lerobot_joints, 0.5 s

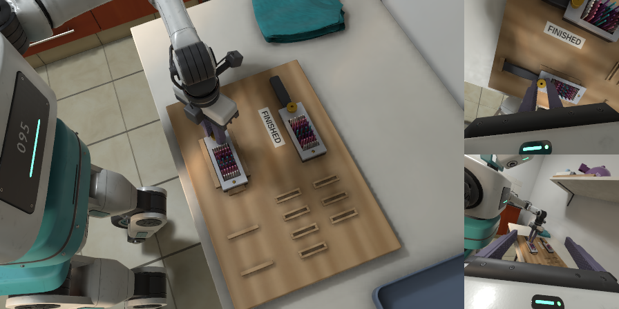R joints -12 45 55 117 -38 94 -60, 290 -302 332, 26 96 -7, 93 -24 27, 128. L joints 78 38 -81 113 -98 95 121, 403 133 66, 0 0 -100, 72 -69 0, 22. Torso joints 326. Camera 486 -292 849, -6 43 -90, 99 -7 -10
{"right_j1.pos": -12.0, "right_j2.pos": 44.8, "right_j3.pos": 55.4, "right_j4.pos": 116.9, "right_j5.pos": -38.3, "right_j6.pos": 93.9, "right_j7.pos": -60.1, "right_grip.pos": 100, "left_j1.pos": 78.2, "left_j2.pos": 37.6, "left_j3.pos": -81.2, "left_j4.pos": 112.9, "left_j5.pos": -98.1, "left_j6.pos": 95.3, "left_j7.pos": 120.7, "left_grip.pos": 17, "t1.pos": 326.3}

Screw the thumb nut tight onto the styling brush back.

{"right_j1.pos": -12.0, "right_j2.pos": 44.8, "right_j3.pos": 55.4, "right_j4.pos": 116.8, "right_j5.pos": -38.2, "right_j6.pos": 93.9, "right_j7.pos": -60.0, "right_grip.pos": 100, "left_j1.pos": 80.1, "left_j2.pos": 37.6, "left_j3.pos": -83.3, "left_j4.pos": 112.8, "left_j5.pos": -97.1, "left_j6.pos": 93.7, "left_j7.pos": 56.5, "left_grip.pos": 10, "t1.pos": 325.9}
